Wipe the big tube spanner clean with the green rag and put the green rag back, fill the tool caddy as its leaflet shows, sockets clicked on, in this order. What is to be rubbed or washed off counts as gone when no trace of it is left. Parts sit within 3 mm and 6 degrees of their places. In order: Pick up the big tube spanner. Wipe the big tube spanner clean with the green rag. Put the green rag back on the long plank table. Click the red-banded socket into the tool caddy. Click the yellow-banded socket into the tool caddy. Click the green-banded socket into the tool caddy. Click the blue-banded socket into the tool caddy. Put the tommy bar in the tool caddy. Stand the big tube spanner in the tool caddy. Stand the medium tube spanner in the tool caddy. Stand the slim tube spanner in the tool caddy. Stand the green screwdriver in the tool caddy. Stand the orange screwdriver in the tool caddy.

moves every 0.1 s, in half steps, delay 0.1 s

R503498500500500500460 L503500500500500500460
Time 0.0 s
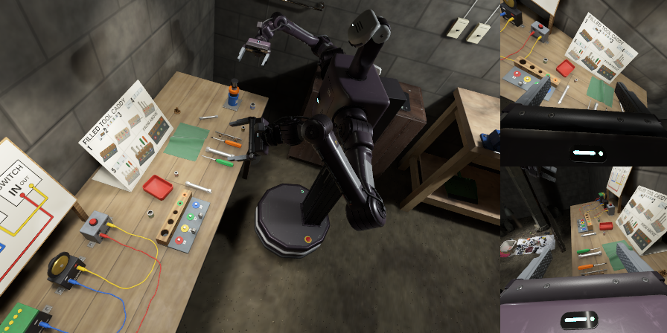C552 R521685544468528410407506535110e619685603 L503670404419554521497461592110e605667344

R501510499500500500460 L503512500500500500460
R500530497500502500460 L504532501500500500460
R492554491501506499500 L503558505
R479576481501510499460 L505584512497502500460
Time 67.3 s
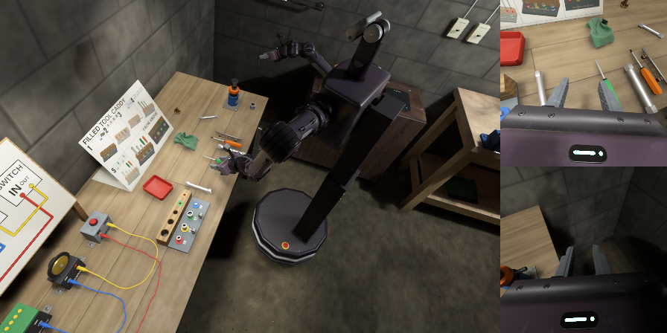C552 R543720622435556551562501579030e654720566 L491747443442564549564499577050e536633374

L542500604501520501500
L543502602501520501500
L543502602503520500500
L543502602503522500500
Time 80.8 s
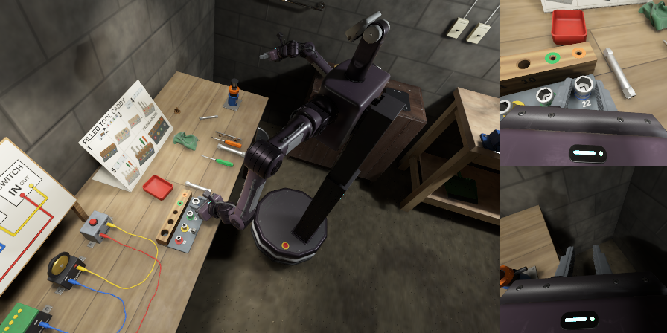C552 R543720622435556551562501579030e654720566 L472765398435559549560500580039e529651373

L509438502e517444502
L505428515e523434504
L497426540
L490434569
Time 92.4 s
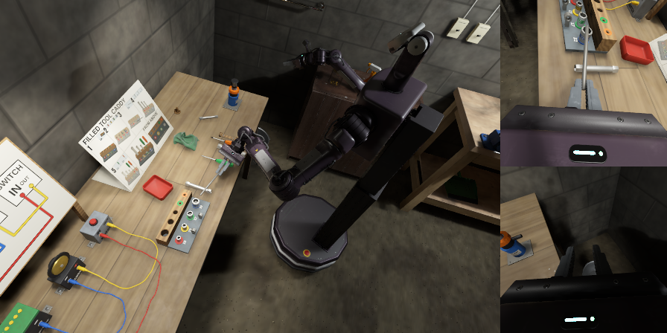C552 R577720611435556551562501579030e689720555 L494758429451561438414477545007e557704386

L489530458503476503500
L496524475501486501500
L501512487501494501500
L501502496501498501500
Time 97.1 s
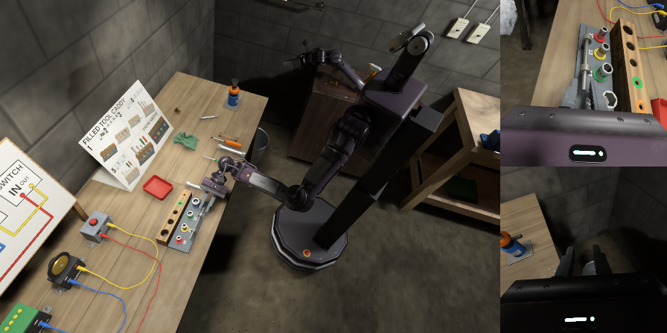C552 R577720611435556551562501579030e689720555 L482765388464562430407475526020e571711378

L504462525e476482503
L490456526500502500500e476482506
L477446541499510501500e472482510
L470440559497520500500
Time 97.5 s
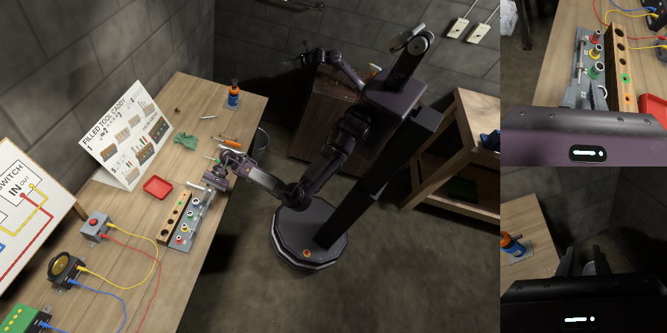C552 R577720611435556551562501579030e689720555 L482757394463562431407474527027e567707378

L473446572494528498500
L484456579493532499500
L495468578494534500500
L500478575494536500500
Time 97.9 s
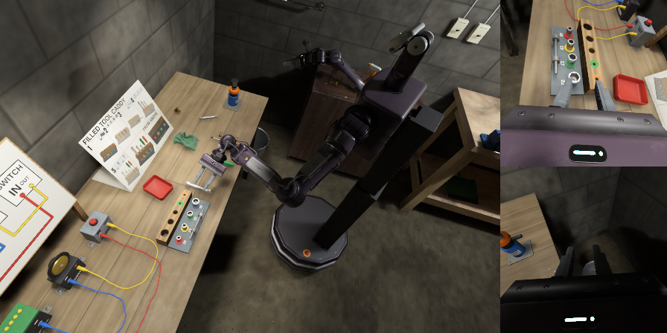C552 R577720611435556551562501579030e689720555 L476746409451560436414477545038e562703380

L506488572493536499500
L510490570493536499500
L513494570494536498500
L514498569496536499500
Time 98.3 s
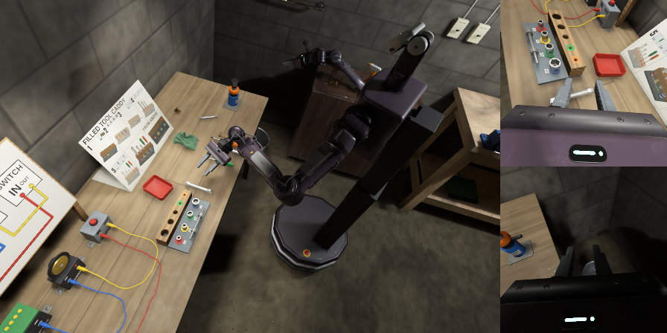C552 R577720611435556551562501579030e689720555 L476743425435557449429480568038e560701380

L520502568494536500500
L521502567493536499500
L522504565494536498500
L525506565494536498500
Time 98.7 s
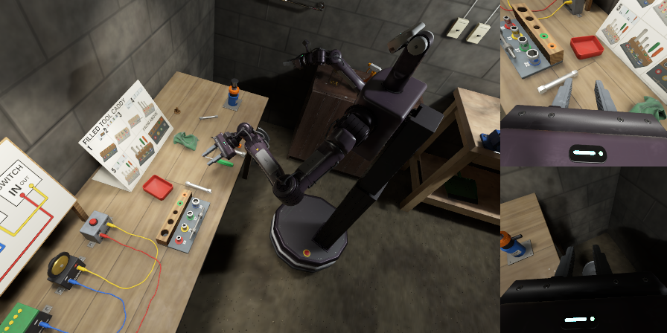C552 R577720611435556551562501579030e689720555 L480743441424556465450485585038e559701380

L529510563494536500500
L531510562494536500500
L534512562493536499500e501508508
L536514562494536498500e501512508
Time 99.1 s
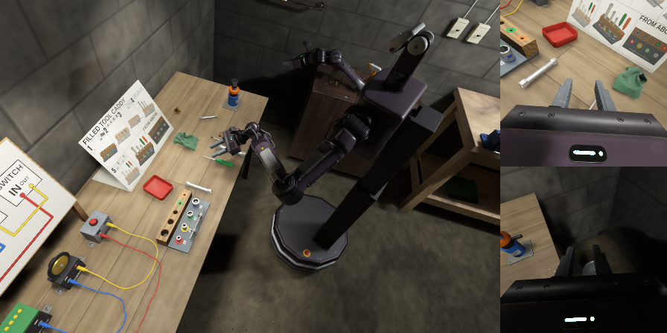C552 R577720611435556551562501579030e689720555 L485745455418555485475490596038e558699380

L541516560496536499500e499504504
L543518557493536499500e496500504
L550520555493536499500e498502506
L556526552493536499500
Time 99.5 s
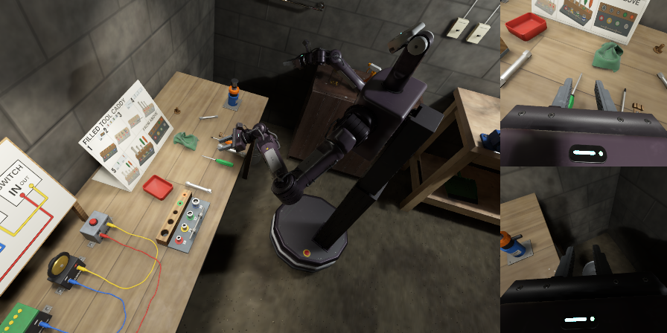C552 R577720611435556551562501579030e689720555 L494749468417556504502495600038e558700381

L568532544496534499500
L576534532496530499500
L563526513497518500500
L545518500499508499500
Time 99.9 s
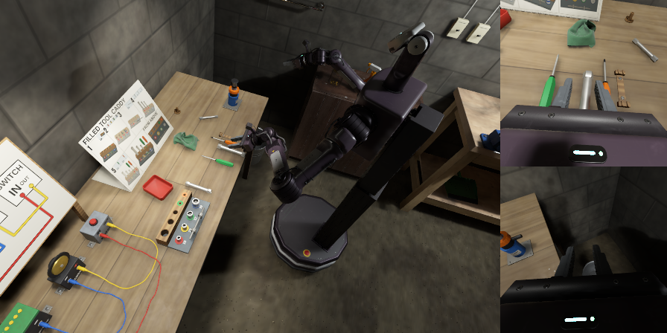C552 R577720611435556551562501579030e689720555 L507756478421557522527500596038e557699382

L524510497
hold
L503498497
hold
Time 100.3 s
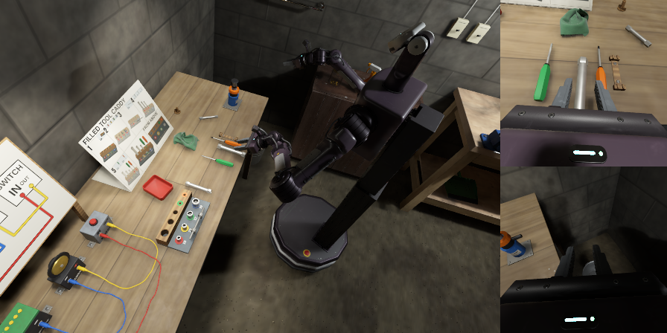C552 R577720611435556551562501579030e689720555 L513759478422558525531500595038e556699382

L503502497
L503516497
L502534494501502501500
L502542494
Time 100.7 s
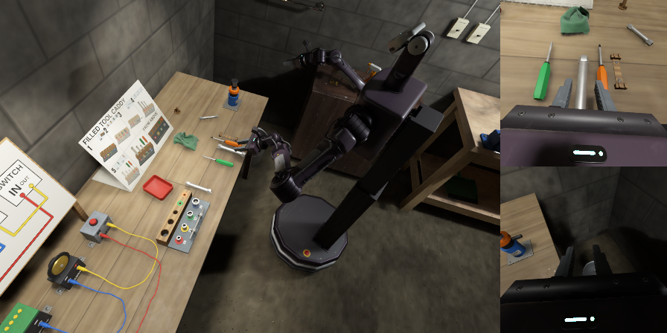C552 R577720611435556551562501579030e689720555 L513761478422558525531500595038e556699382

L504542496
L504536498
L503528500
L501514499
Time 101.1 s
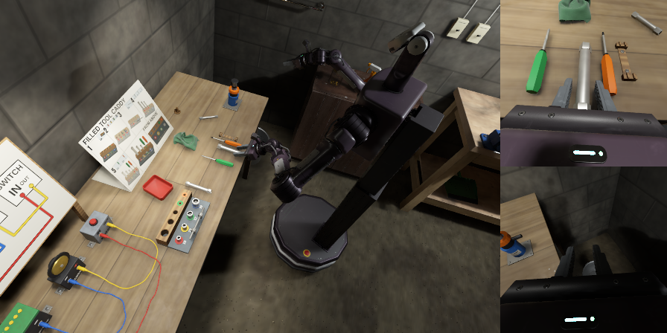C552 R577720611435556551562501579030e689720555 L514770477422557526531500595038e558703384

hold
hold
L501498499500500500462
hold
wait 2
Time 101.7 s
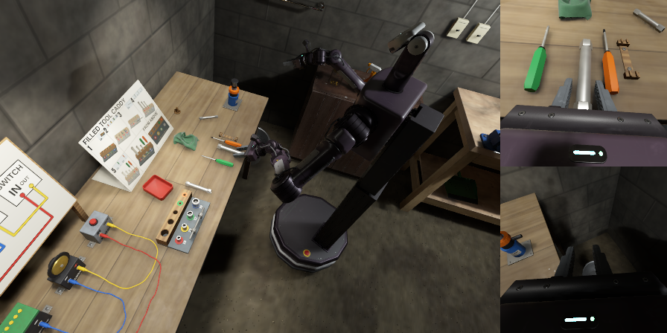C552 R577720611435556551562501579030e689720555 L513771477422557526531500595038e558704385

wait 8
L501500499
hold
hold
L501478499
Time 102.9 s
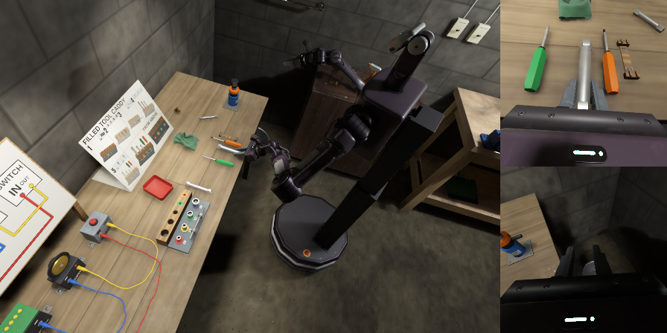C552 R577720611435556551562501579030e689720555 L513771477422557526531500595023e558703385

L501458499
L500450500
L503456500
L503474500
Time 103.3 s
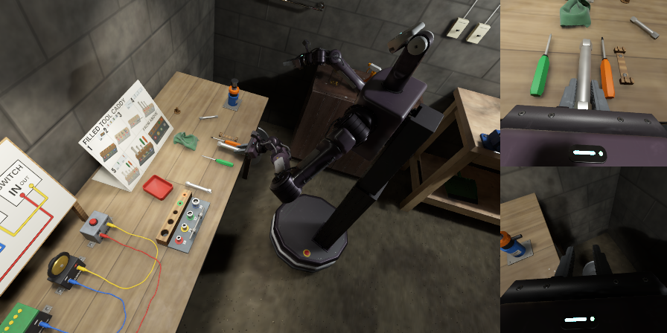C552 R577720611435556551562501579030e689720555 L513765477422558526531500595023e557700383

L501490499
hold
hold
L500478494504496501500
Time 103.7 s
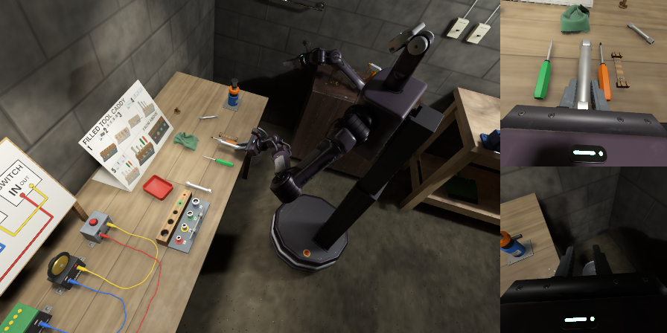C552 R577720611435556551562501579030e689720555 L513762477422557526531500595023e557699382

L495456488507492501500
L486446474516486500500
L481446462524478500500
L476452455527474500500
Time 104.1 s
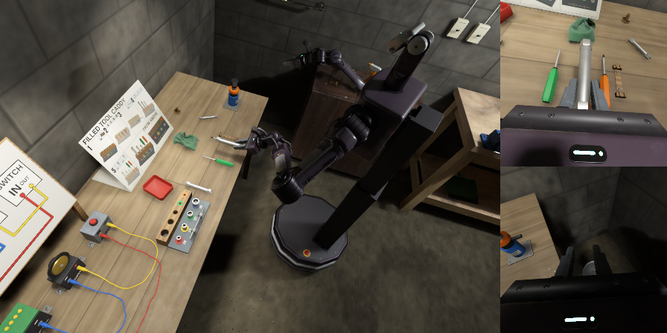C552 R577720611435556551562501579030e689720555 L511753473420555524523491597023e556695379

L476462455527474500500
L476468455527476500500
L475472456527474500500
L476474458527474500500
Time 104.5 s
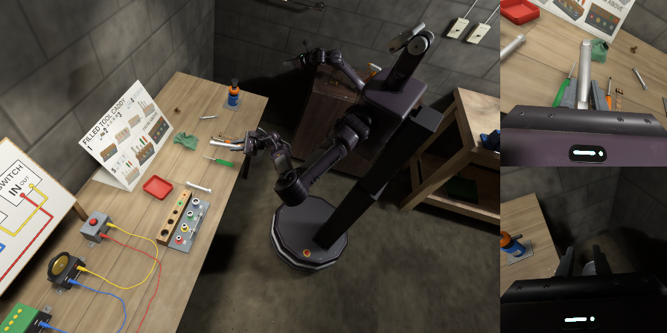C552 R577720611435556551562501579030e689720555 L505745463416551519504471596023e558687372

L476476455527474500500
L477478453526474501500
L477480453527474500500
L476480455525474498500
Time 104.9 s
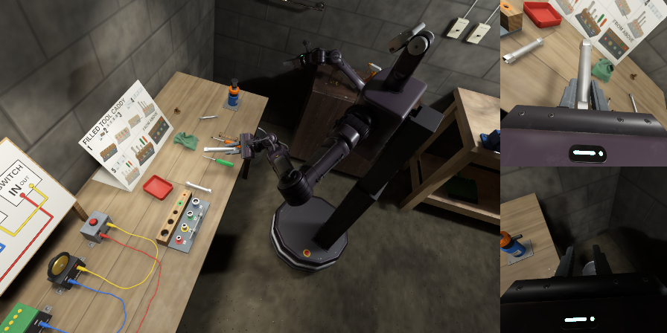C552 R577720611435556551562501579030e689720555 L500741453413548512485452586023e558679368

L477482456525474498500
L479484455527474500500
L479484455527474500500
L477484456528474498500
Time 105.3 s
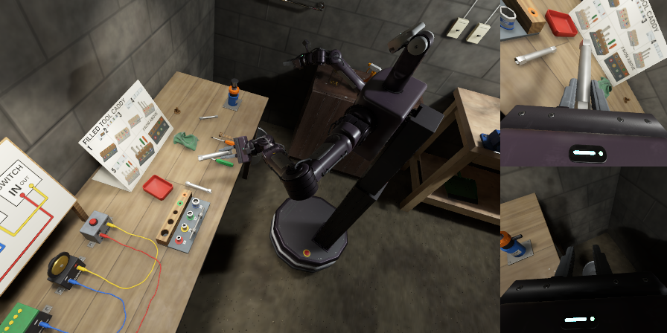C552 R577720611435556551562501579030e689720555 L494737443412547505469436571023e558666366

L479484455528474498500
L480486453527474500500
L479488455527474500500
L479488455527474500500
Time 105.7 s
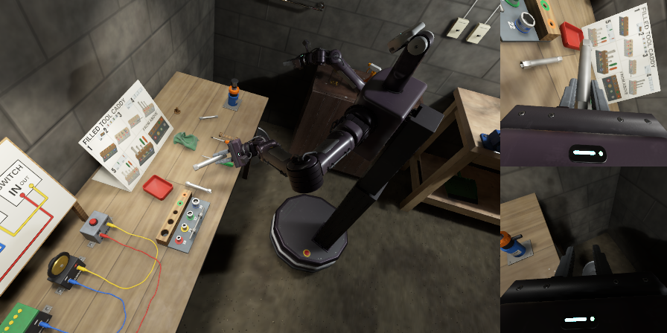C552 R577720611435556551562501579030e689720555 L489734433412548497457424549023e559655365

L479488455527472500500
L479490455528472498500
L479490455528474498500
L479490455527474500500
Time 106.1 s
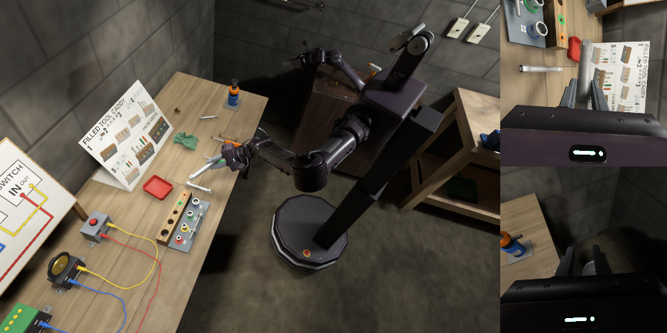C552 R577720611435556551562501579030e689720555 L483732423414550490449417522023e561651364

L480490456526474501500
L480490456527474500500
L480490456527474500500
L479490457527474500500
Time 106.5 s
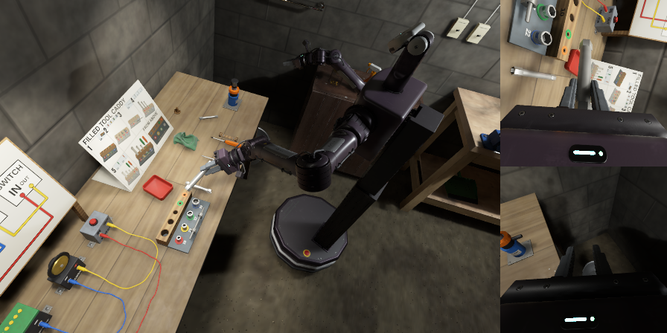C552 R577720611435556551562501579030e689720555 L478731413417553484447415494023e563649363

L479492457527474500500
L480492456525474498500
L480492456525474498500
L480492456527474500500
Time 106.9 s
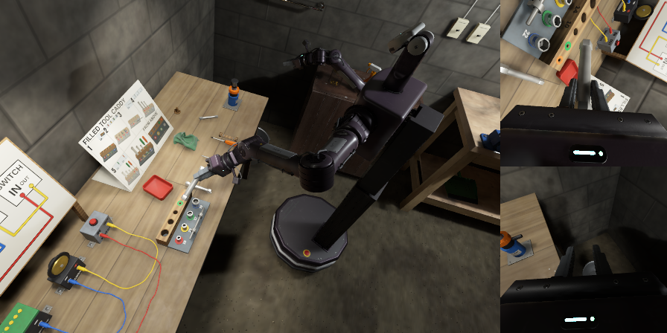C552 R577720611435556551562501579030e689720555 L473730404421558479450420466023e565647362

L482494457526474501500
L482494457524476500500
L480492459527476500500
L479494457527474500500
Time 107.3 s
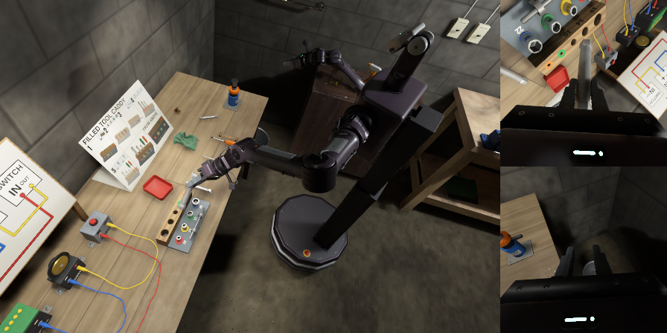C552 R577720611435556551562501579030e689720555 L468729394426563476459430442023e566647361

L482496457525474498500
L480494459527474500500
L480494459527474500500
L480496459527474500500
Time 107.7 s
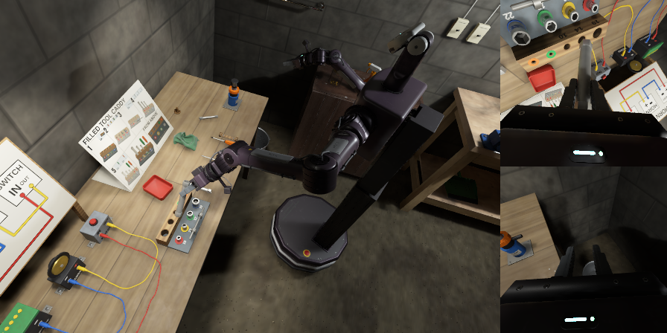C552 R577720611435556551562501579030e689720555 L463729384431568476473444421023e567647361

L480496459526474501500
L480496459524476500500
L482496460525476498500
L482498460527474500500
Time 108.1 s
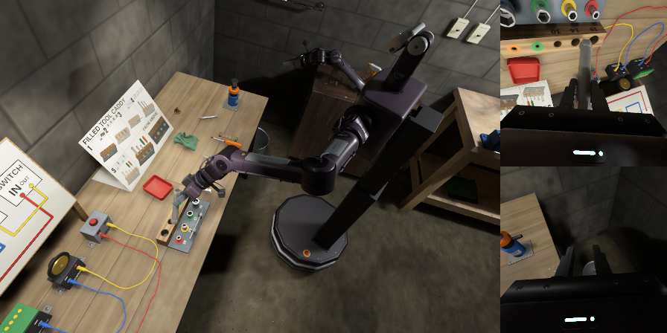C552 R577720611435556551562501579030e689720555 L458729375436574477489462408023e566649361

L480498459527474500500
L480500459527474500500
L480500459527474500500
L481502462524476500500
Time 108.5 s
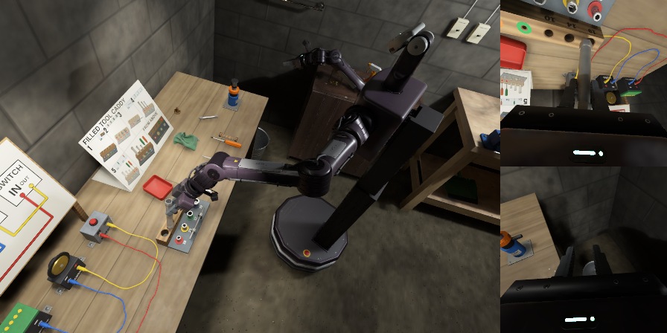C552 R577720611435556551562501579030e689720555 L453729366441579481508482402023e565652361

L482504463524476500500
L487508472518482500500
L495510482513488501500
L499504492
